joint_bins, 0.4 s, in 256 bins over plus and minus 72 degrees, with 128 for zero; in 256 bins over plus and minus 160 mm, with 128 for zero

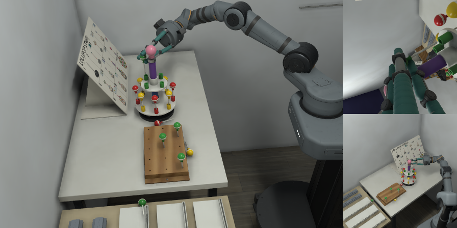R joints 68 -37 59 55 53 100 -67, 709 -156 241, 57 81 -14, 11 -24 -96, 24. Torso joints 647. Base. Camera 522 1007 906, 6 -77 -63, -100 -4 -4

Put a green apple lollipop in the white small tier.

128 127 130 129 129 127 126 32 128 128 128 128
